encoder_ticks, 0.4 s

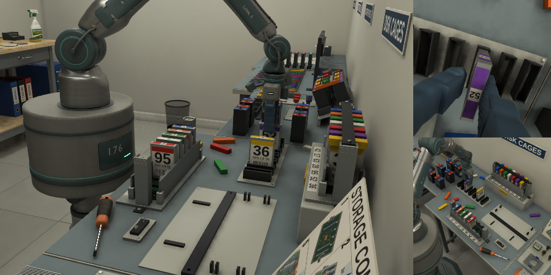R joints -29 43 95 0 42 14, 547 289 947, 0 0 -100, -27 96 0, 21. Torso joints 251. Base. Camera 1017 -831 1343, -50 79 -34, 84 54 2
1716,2536,3126,2050,2526,2202,21,251,0,0,2048

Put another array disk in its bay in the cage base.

1718,2534,3129,2052,2522,2199,0,251,0,0,2048
